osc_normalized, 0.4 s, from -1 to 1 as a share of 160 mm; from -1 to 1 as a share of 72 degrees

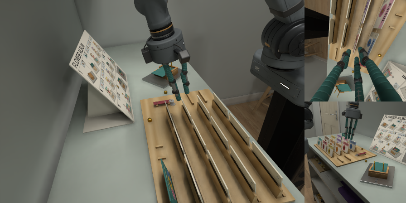R 457 12 122, -23 0 -97, 52 84 -13, 30. Camera 606 514 461, -9 -81 -58, -98 17 -9

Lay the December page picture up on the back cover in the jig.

[-0.003, 0.150, -0.068, 0.005, 0.013, 0.011, 0.53]
